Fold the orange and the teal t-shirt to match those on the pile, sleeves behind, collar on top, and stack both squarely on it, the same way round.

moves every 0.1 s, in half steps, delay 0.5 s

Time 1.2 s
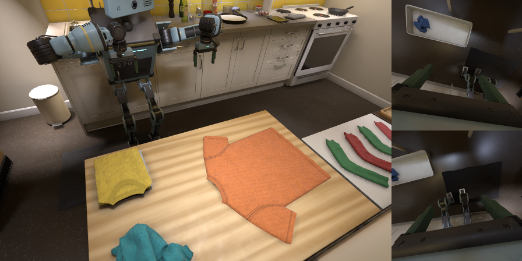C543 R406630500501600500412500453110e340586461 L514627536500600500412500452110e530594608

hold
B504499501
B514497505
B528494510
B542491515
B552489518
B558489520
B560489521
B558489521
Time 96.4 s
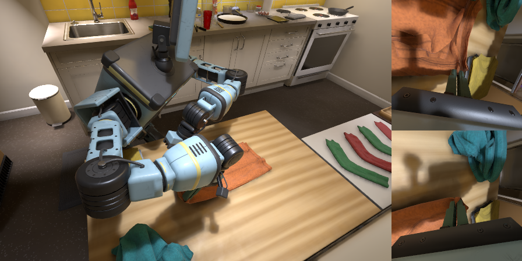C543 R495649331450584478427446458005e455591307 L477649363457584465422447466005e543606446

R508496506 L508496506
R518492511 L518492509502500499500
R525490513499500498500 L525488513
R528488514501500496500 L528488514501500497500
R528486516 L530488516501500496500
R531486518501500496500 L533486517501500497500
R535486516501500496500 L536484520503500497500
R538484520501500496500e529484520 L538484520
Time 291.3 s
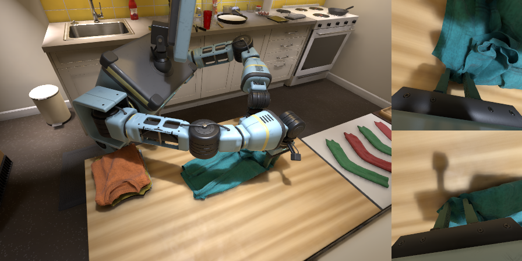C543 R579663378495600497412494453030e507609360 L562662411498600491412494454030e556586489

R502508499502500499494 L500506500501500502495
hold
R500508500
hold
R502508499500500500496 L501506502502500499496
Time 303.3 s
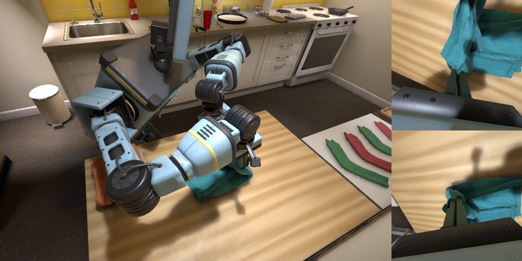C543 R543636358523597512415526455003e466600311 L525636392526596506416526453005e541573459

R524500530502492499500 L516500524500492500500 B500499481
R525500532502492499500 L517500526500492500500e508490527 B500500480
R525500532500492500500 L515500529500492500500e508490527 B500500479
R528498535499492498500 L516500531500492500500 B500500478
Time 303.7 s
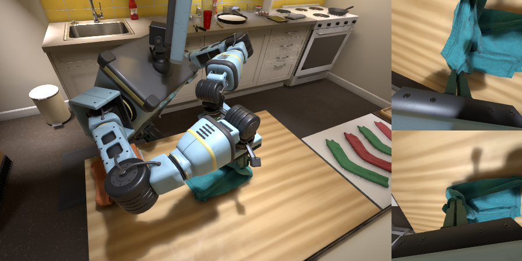C543 R543636359523597512415526454003e466600313 L525636392526596506416526453005e543572458

R528500535499492498500 L518500530502490499500 B500500477
R528500535500490500500 L518500530502490499500 B500500476
R529500537500490500500 L518500530500490500500 B500500476
R531500538500490500500 L519500532500490500500 B500500476
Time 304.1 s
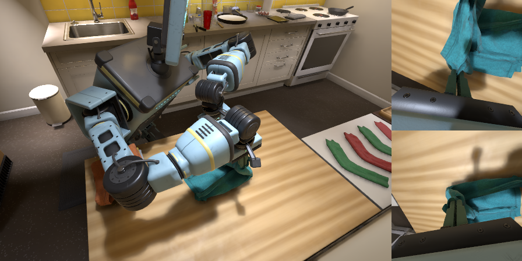C543 R543637358523597513415526455003e464600315 L525636392526596506416526453005e546572456

R531500538500490500500 L519500532500490500500 B500499475
R531500538500490500500e532492528 L519500532500490500500 B500499475
R529500537499492498500 L519500532500490500500 B500500475
R529500537499492498500 L519500534500490500500 B500500476
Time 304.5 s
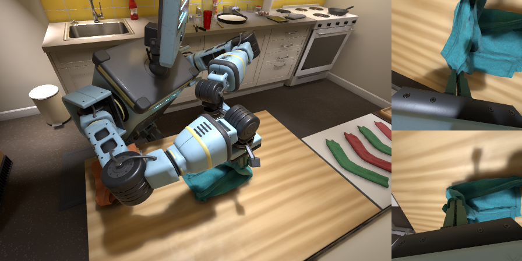C543 R543636358523597512415526455003e462599318 L525636392526596507416526453005e549571454

R531500538500490500500 L519500534502492499500 B500500476
R530500536500490500500 L518498530502492499500e510492531 B500500476
R528500535500490500500 L518500530500490500500 B500500476
R528498535500492500500 L518500530500490500500 B500500477
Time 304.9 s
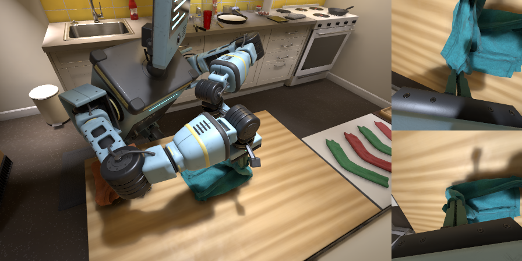C543 R543636358523597512415526455003e460599321 L525636391526596506415526453005e553571451

R528498535500492500500 L517500528500492500500 B500500478
R527500533499492498500 L517500526499492498500 B500500479
R525500532501492497500 L517500526499492498500 B500499479
R524500530502492499500 L514498525502492499500 B500499480
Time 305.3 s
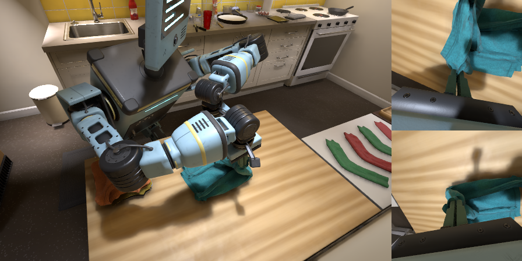C543 R542637358523597512414526455003e458598325 L525636392526596506415526454005e556570449

R523500526500492500500 L514498523502492499500 B500500481
R521500525500494500500 L514500523500494500500 B500500483
R521500525500494500500 L513502521500494500500 B500500485
R518500524500494500500 L510500518500494500500 B500500486
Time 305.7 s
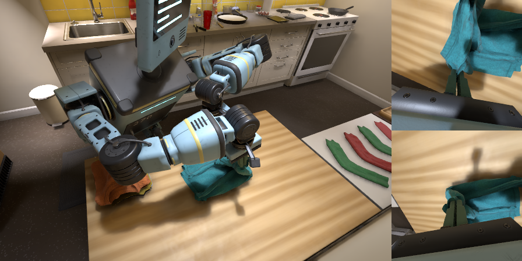C543 R542636358523597512414526455003e457598329 L525636391526596506415526454005e559570447

R514500519500494500500 L509500516500494500500 B500500487
R514500517 L509500516 B500500488
R513500515500496500500 L508500512500496500500 B500500490
R510500512 L506500511 B500500492
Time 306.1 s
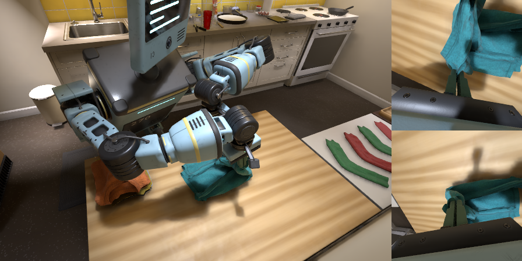C543 R542636357523597512414526456003e455598333 L524636391526596506415526454005e561571444

R507500510499498498500 L505500509502498499500e501494510 B500500493
R506498506 L504498507 B500500495
R504498505500498500500 L501498504500498500500 B500500497
L501500502
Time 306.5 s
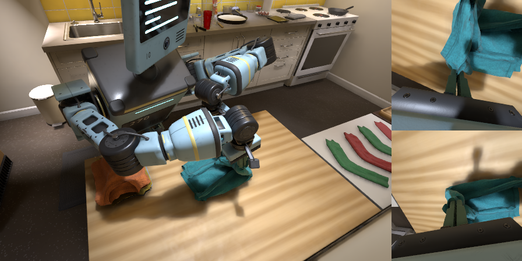C543 R542636357523597512414526456003e455598336 L524636391526596506415526454005e563571443

hold
hold
hold
hold
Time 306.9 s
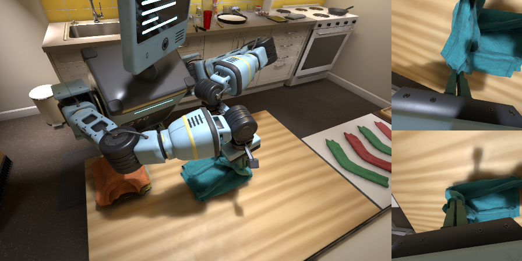C543 R542636357523596512414526456003e454598337 L524636391526596506415526454005e563571442

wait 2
R492502496 L492502496501500497500
R482504491501500497500 L482504491e493508473
R474508485503500495500 L475506487503498495500e494516462
R472510484503498495500 L474508485503498495500e487512458
R472512484503498495500 L472512484503498495500
